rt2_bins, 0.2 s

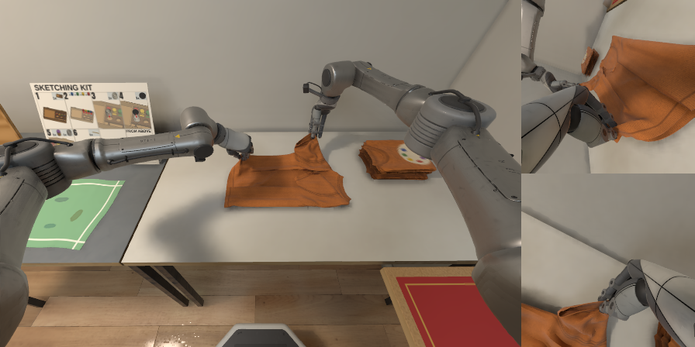R 795 -207 94, -39 11 -91, 91 -13 -40, 0, tips 17 42 135, 26 52 135, 6 54 137, -11 51 131. L 699 71 65, 47 0 -88, 0 100 0, 0, tips 17 -41 135, 25 -57 136, 6 -56 136, -11 -51 132. Base. Head 0 46. Camera 138 0 560, 69 0 -72, 0 -100 0

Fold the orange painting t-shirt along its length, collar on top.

0 134 128 126 128 130 128 255 128 128 128 128 128 128 128 128 128 128 128 128 128 128 128 128 128 128 255 128 128 128 128 128 128 128 128 128 128 128 128 128 128 128 128 128
